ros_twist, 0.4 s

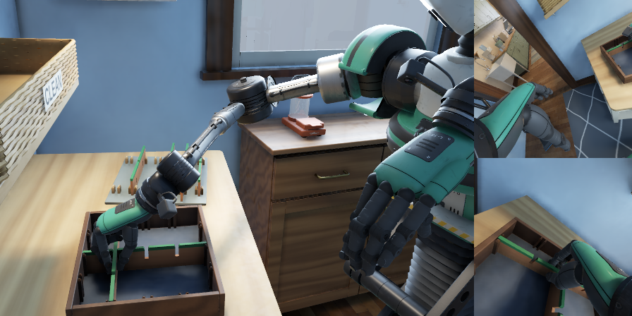R 636 -247 42, 11 -2 -99, 93 -36 10, 1, tips 14 37 125, 24 52 126, 3 54 125, -10 43 56, -22 42 51. L 422 189 292, 0 -1 -100, -100 0 0, 96, tips 15 12 123, 21 -106 124, 4 -106 125, -13 -107 122, -28 -104 102. Camera 800 483 569, -46 -80 -38, -87 49 4

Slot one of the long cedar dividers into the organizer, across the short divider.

right_twist: {linear: {x: 0.001, y: -0.002, z: 0.037}, angular: {x: 0.00, y: 0.00, z: 0.00}}
right_gripper: {position: 0.008}
right_thumb: {thumb_x: 0.000, thumb_y: -0.016, thumb_z: 0.001}
right_index: {index_x: 0.002, index_y: 0.016, index_z: 0.002}
right_middle: {middle_x: -0.003, middle_y: 0.014, middle_z: 0.001}
right_ring: {ring_x: 0.000, ring_y: 0.000, ring_z: 0.000}
right_little: {little_x: 0.000, little_y: 0.000, little_z: 0.000}
left_twist: {linear: {x: 0.000, y: 0.000, z: 0.000}, angular: {x: 0.00, y: 0.00, z: 0.00}}
left_gripper: {position: 0.096}
left_thumb: {thumb_x: 0.000, thumb_y: 0.000, thumb_z: 0.000}
left_index: {index_x: 0.000, index_y: 0.000, index_z: 0.000}
left_middle: {middle_x: 0.000, middle_y: 0.000, middle_z: 0.000}
left_ring: {ring_x: 0.000, ring_y: 0.000, ring_z: 0.000}
left_little: {little_x: 0.000, little_y: 0.000, little_z: 0.000}
